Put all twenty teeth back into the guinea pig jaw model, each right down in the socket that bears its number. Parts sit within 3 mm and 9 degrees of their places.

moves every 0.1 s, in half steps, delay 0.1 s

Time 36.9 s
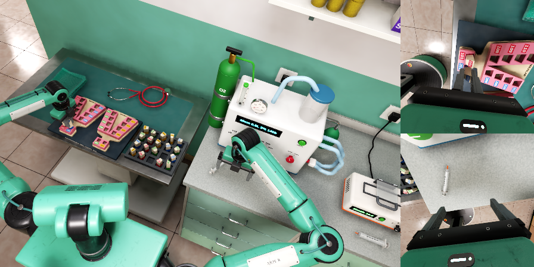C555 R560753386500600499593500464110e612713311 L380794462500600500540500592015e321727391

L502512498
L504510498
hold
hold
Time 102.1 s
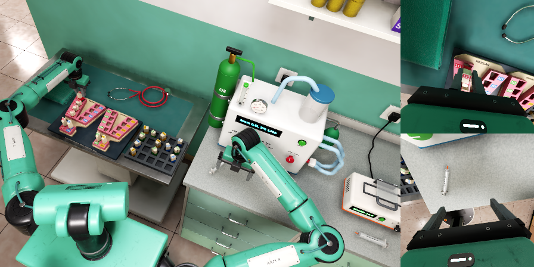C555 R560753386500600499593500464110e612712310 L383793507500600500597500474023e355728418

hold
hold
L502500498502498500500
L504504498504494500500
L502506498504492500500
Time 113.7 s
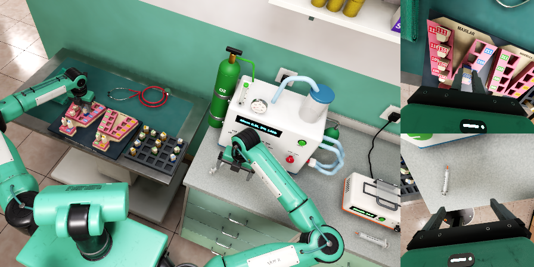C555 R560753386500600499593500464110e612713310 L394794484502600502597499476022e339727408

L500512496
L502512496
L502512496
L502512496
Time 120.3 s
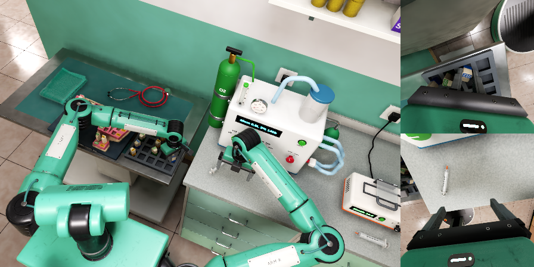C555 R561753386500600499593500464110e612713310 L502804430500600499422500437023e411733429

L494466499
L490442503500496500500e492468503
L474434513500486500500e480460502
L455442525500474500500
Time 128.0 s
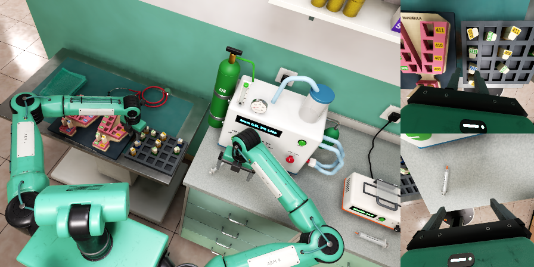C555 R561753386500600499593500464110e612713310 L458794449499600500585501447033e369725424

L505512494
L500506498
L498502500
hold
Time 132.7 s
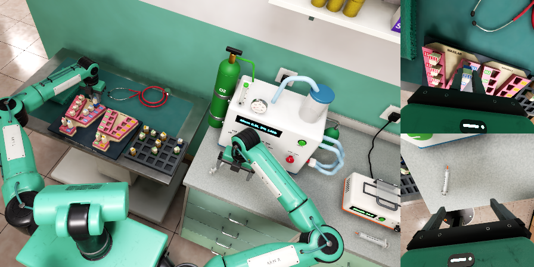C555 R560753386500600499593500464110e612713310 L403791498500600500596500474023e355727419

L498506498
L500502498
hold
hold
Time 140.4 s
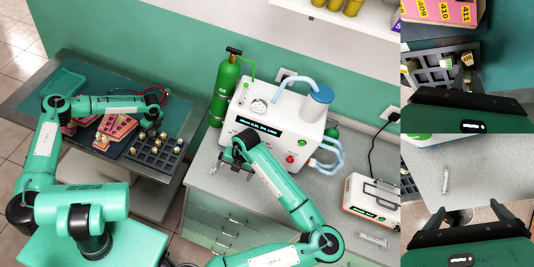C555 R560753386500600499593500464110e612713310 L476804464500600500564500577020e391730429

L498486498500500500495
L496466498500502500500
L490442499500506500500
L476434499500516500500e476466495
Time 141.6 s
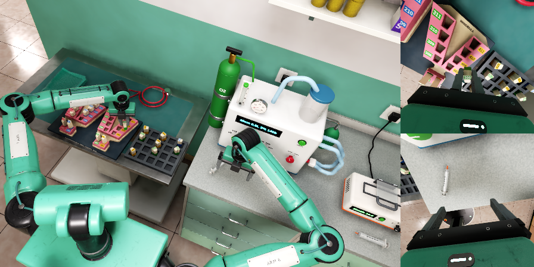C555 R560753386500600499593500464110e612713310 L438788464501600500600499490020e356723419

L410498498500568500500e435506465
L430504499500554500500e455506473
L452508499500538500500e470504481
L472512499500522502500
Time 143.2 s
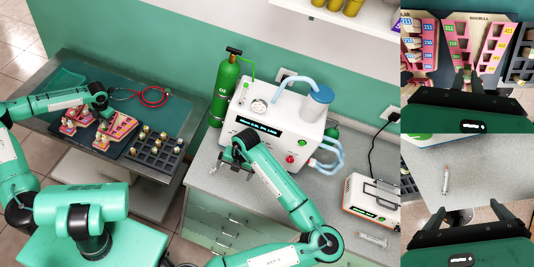C555 R560753386500600499593500464110e612713310 L420793464500600500586500448020e344725412

hold
L500500498500502498500
L502502502502504498500
L504504502502504498500
L502506500
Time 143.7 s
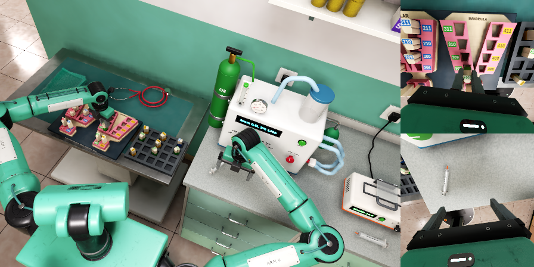C555 R560753386500600499593500464110e612713310 L421793464501600500585500447020e344725412

L500508498
L500508498
L500508498
L500510498
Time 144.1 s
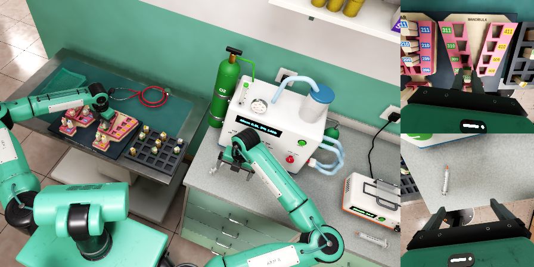C555 R560753386500600499593500464110e612713310 L421795465501600501584500446020e344726412

L502512498
L502512498
L502512498
L502512496
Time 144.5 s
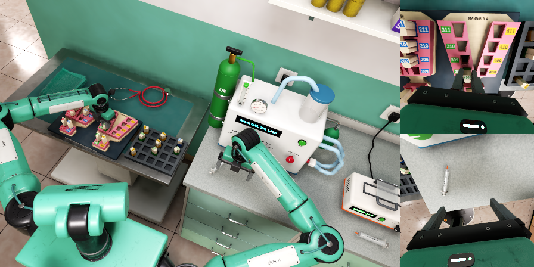C555 R560753386500600499593500464110e612713310 L421797465501600501584500446020e345727412

L502514496
L502514498
L502510498
hold
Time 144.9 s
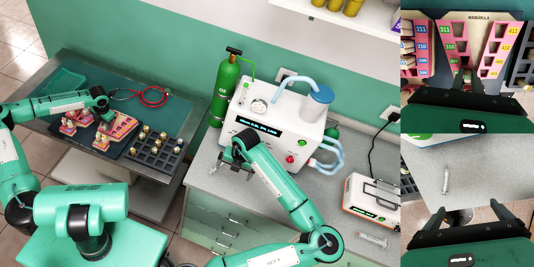C555 R560753386500600499593500464110e612713310 L421799465500600501584500446020e345728413

hold
L502508498500500498510
L502506498500500498506
L500498498
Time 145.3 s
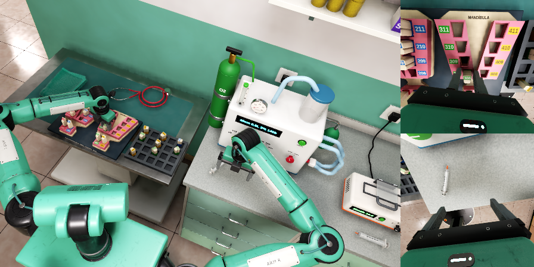C555 R560753386500600499593500464110e612713310 L421800465501600500584500446028e345728413

L500490496
L500482496500500500500
L500474498
L502464498
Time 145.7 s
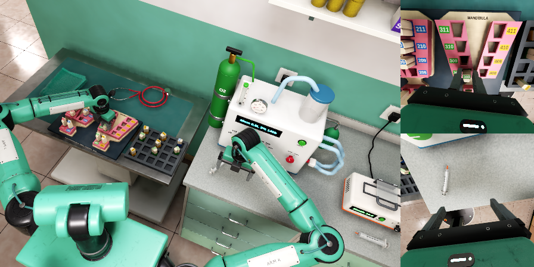C555 R560753386500600499593500464110e612713310 L421797464501600501584499446026e345728412

L508456497500504500500
L527466495500512500500e519486512
L549484491500520500500e540486524
L580496486500532500500
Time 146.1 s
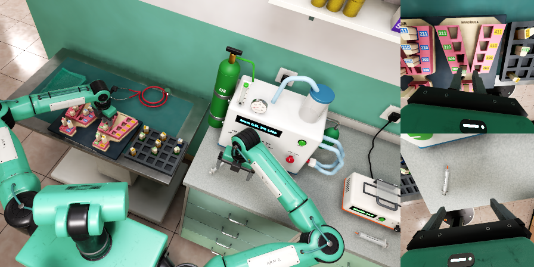C555 R560753386500600499593500464110e612713310 L425790464501600500581499441026e346725413

L606498483500542500500
L623496481500548500500
L627498479500552500500e606498544
L631498480500554500500e613498538
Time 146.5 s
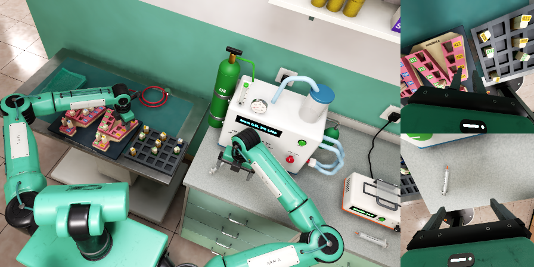C555 R560753386500600499593500464110e612713310 L453790460501600500553499415026e367724424

L631498480502552500500e613500530
L631498478500554498500e622506525
L629498480500552498500e623510517
L629500480502552498500e626512509
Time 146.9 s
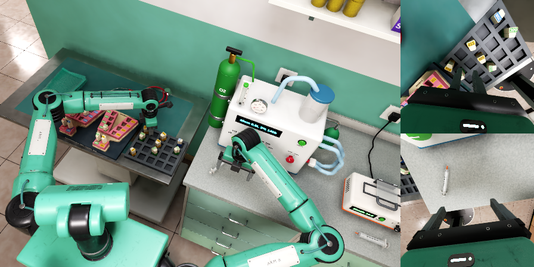C555 R560753386500600499593500464110e612713310 L478790456500600499520499402026e386724428

L621504481502550498500e621512501
L604512483500542500500e607514493
L580520488500532500500e585520491
L549524493502522498500e555520494
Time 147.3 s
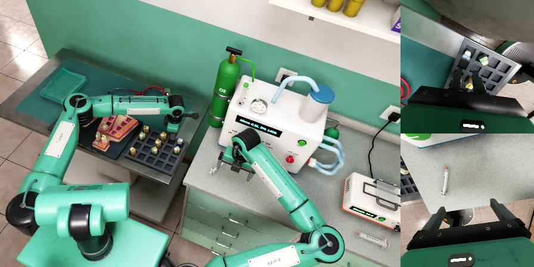C555 R561753386500600499593500464110e612713310 L505793452499600499483499402026e416727428

L523522494502512498500
L506516497
L500508500
L498504500
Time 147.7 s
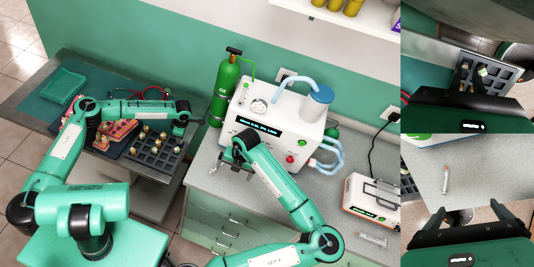C555 R561753386500600499593500464110e612713310 L509797452500600500477500403026e420730428

hold
hold
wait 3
L496498500
hold
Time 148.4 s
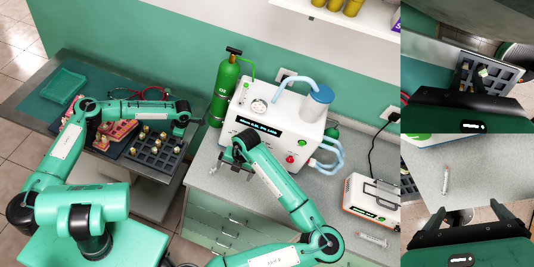C555 R561753386500600499593500464110e612713310 L509797452500600500478500403026e420730428

L496498500
hold
hold
L498496500500500500505
L498494500
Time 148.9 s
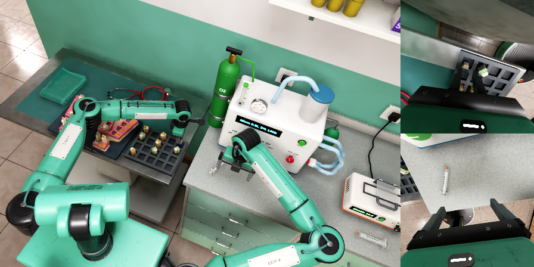C555 R561753386500600499593500464110e612713310 L508797452500600500478500403031e419730428

L498492502
hold
L498500502
L500502502
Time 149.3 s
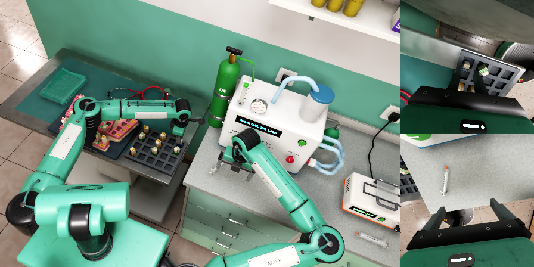C555 R561753386500600499593500464110e612713310 L509796453500600500477500403031e419729428

L498502502
L498500500
L498500500
hold
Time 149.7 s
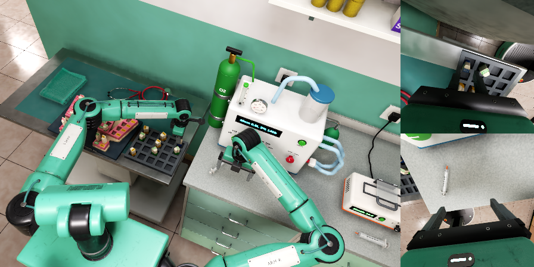C555 R561753386500600499593500464110e612713310 L509797453500600500478500403031e420730428

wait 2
L500502500
L502508502500500498500
L500510502
L498510502
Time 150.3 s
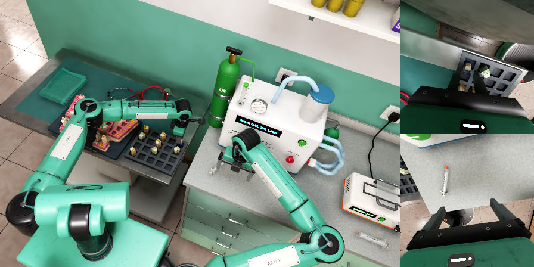C555 R561753386500600499593500464110e612713310 L509798454500600500478500403031e420731427

L498516500
L498522498
L498520498
L498510500
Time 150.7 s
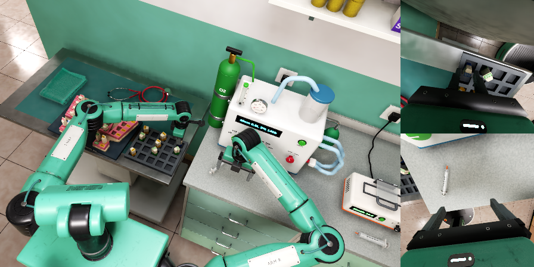C555 R561753386500600499593500464110e612713310 L509803454501600500478500403031e421734427

L498504500
hold
hold
hold
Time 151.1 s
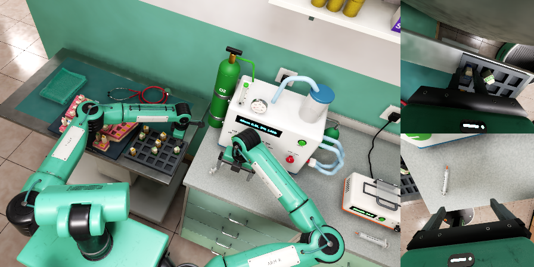C555 R561753386500600499593500464110e612713310 L509804454500600500478500403031e421734427

L496498498500500500485
hold
hold
L498496500
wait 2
L498494498
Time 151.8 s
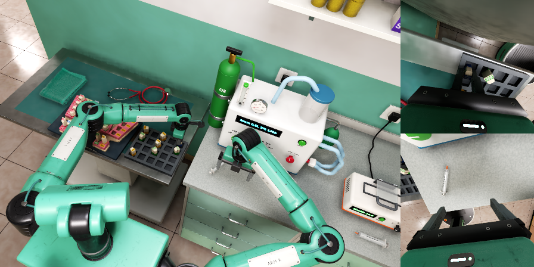C555 R561753386500600499593500464110e612713310 L509804454500600500478500403020e421734427

L498486498500500500495
L494466499500502500500e500480500
Re500500504 L488440503500504500500e489466505
L471432505500510498500e473468507
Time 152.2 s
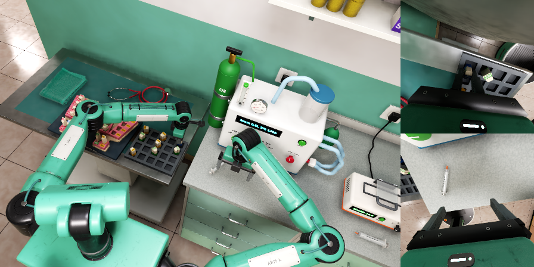C555 R561753386500600499593500464110e612712310 L509801454500600500477500403020e420732427

Re498504504 L447446506500520500500e451476507
L420462516500528500500e431482509
L395484519498538500500e407494506
L381496521498544500500e395496501
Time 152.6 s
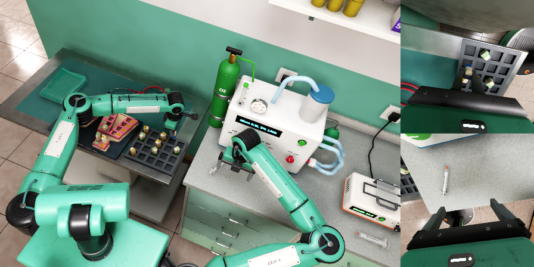C555 R561753386500600499593500464110e612712310 L498789456501600501464501407020e409725429

L375500523500546500500
L375498523500546500500
L375498523500548500500e403502486
L375500523500548502500e408502480
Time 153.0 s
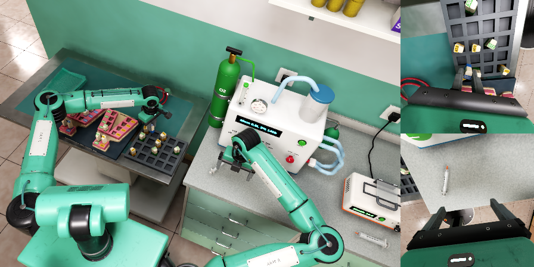C555 R561753386500600499593500464110e612713310 L472788461501600500434501425020e384725428

Re500504504 L375498525500548500500e406500476
L375502523500548500500e411502468
L373498523500548500500e413506465
L375496523500546500500e423502464
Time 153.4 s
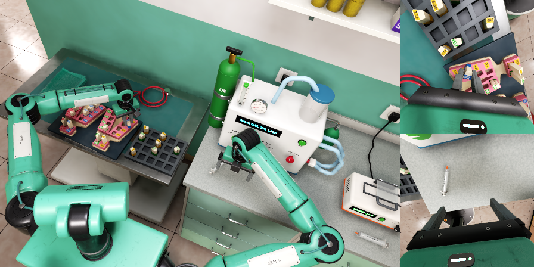C555 R560753386500600499593500464110e612713310 L444789467501600500411501454020e362725422

L375498523500548500500
L377498523502548500500
L377498523502548500500
L381500521500546500500e448502462
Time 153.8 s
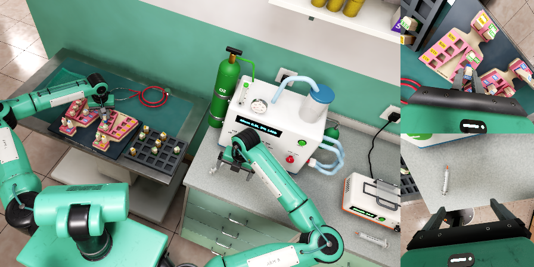C555 R560753386500600499593500464110e612713310 L416789472501600500401501488020e345726412

L395498519500540500500e461500470
L416500515500534502500e472502477
L439508510500524502500e484502484
L465512506502514500500
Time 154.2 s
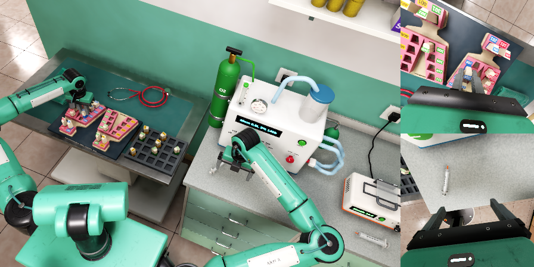C555 R560753386500600499593500464110e612713310 L392789477500600499402501521020e334727404

L484512502502506500500
L496510498
L500506498
L502502498
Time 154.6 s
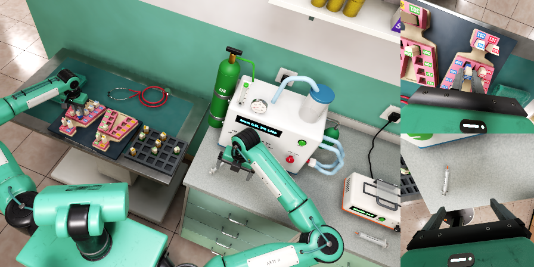C555 R560753386500600499593500464110e612713310 L388793478500600500403500525020e333727403

hold
hold
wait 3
L504498496
hold
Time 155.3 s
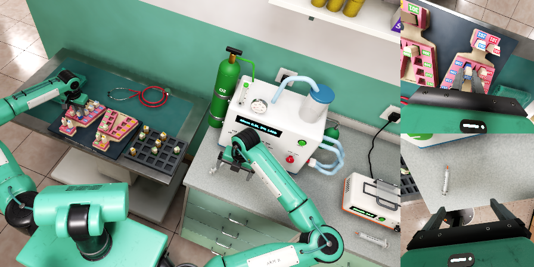C555 R560753386500600499593500464110e612713310 L388793478500600500403500525020e333728403

hold
hold
L500500498500502500500
L502504496500504500500
L503506494500504498500
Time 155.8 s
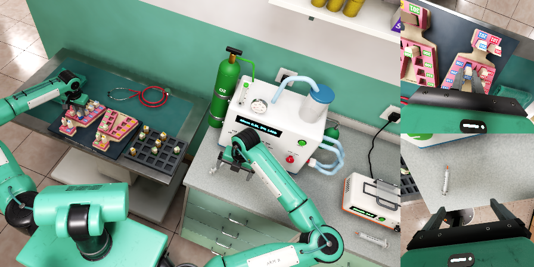C555 R560753386500600499593500464110e612713310 L389793478500600500403500526020e333728403

L500508496
L500508498
L502510496
L502512496
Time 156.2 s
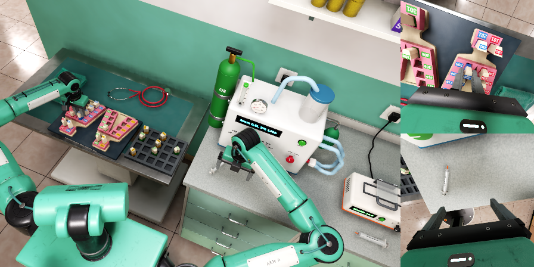C555 R560753386500600499593500464110e612713310 L389795477501600500404501528020e333728403

L502518496
L502516496
L502512496
L502512496
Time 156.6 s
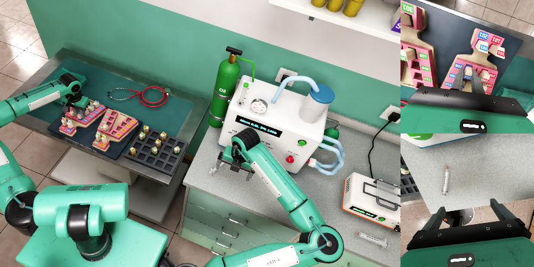C555 R560753386500600499593500464110e612713311 L389797477501600500404501527020e333729403

L504514496
L504512496
hold
hold
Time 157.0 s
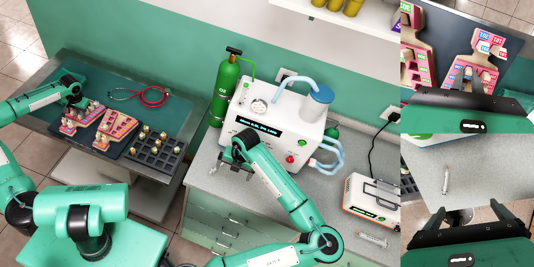C555 R560753386500600499593500464110e612713311 L389799477500600501404500527020e333729404

L502508496498502500513
L502506496
L502502496
L500490498
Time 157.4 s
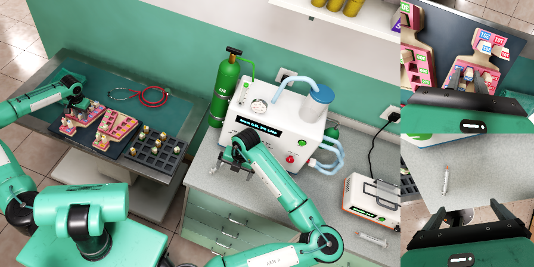C555 R560753386500600499593500464110e612713310 L389800477500600500404500528033e334730404

L500482498
L500476498
L504460496500498500500
L511446495500494500500
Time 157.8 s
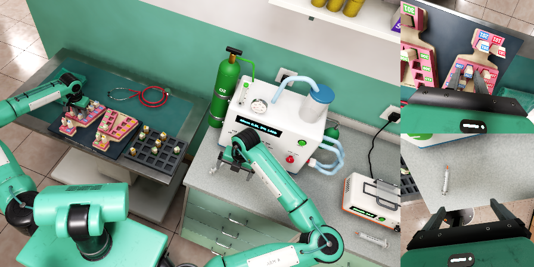C555 R560753386500600499593500464110e612713310 L389796477500600500404501528033e333729404

L527454491500484500500
L550472483500474500500e517488514
L577486474500460500500e529490525
L598494468500448500500e537494530
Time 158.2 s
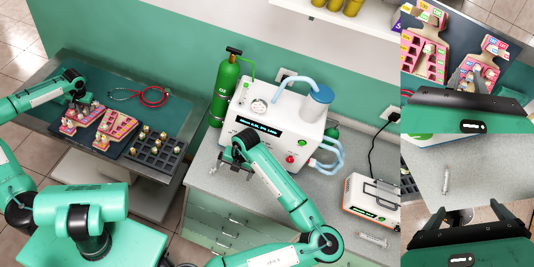C555 R560753386500600499593500464110e612713310 L400788474501600500400501508033e336726406

L610498466500440500500e548498537
L619498462500436500500e560494543
L621498463500434500500
L621498463500434502500
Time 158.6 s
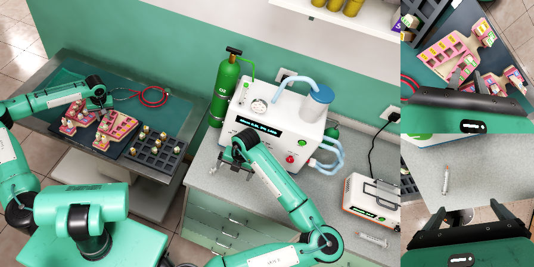C555 R560753386500600499593500464110e612713310 L422788467501600500405501468033e344725412

L621496461500434500500
L619498460500434500500e586498541
L619498462500434500500e590496538
L619498462500434500500e599494535
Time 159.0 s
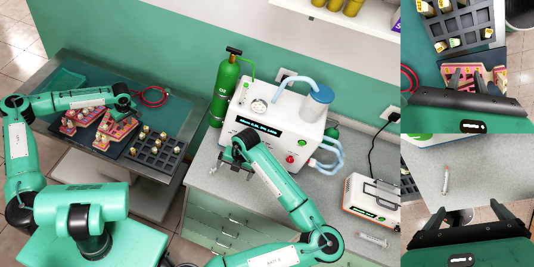C555 R560753386500600499593500464110e612712310 L452787458500600500438500422033e366724423

L619498462500434500500
L619496462500434500500
L619498462500434498500e605500517
L617500462500434498500e609500514
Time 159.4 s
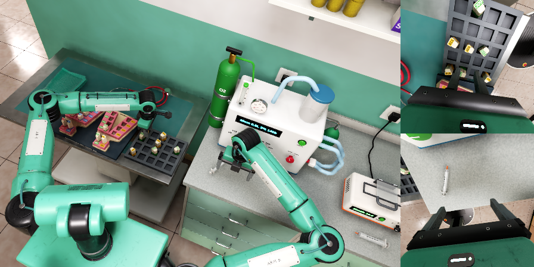C555 R560753386500600499593500464110e612713310 L475787451500600500477500403033e383724428

L612508464500436500500e606506505
L606520465500440500500e606514501
Re500504504 L586530471500452500500e587522495
L565528479500464498500e567520495
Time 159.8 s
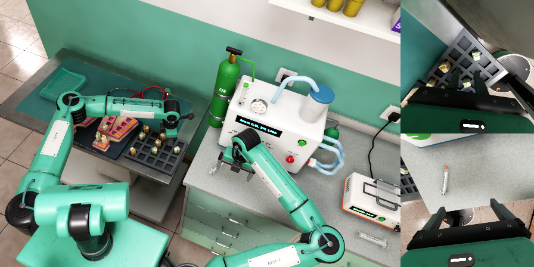C555 R561753386500600500593500464110e612712310 L502791443500600500526500403033e411725429

L536530488500478498500e541524496
L517518496502490498500e520512498
L502514496
L498506498500498500500
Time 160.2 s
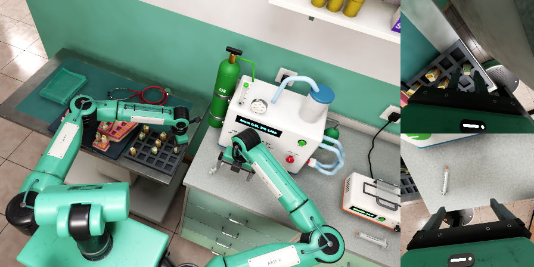C555 R561753386500600499593500464110e612713310 L507796442500600500536500407033e416728428

hold
hold
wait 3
L494500499
hold
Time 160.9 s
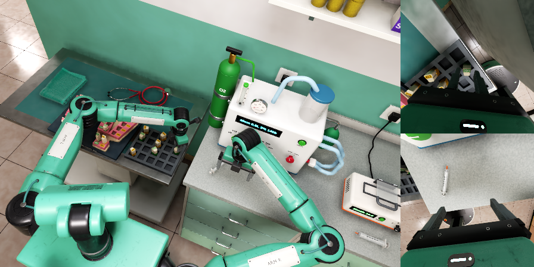C555 R561753386500600499593500464110e612713310 L507797442500600500537500407033e416729428

hold
hold
L496504500
L496510502
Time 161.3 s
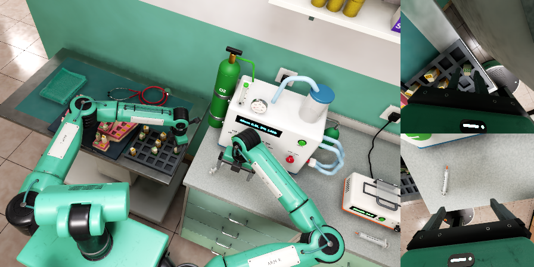C555 R561753386500600499593500464110e612713310 L507797442500600500537500407033e416729428

L496520502500502498500
L498526500
L496522498
L498514498
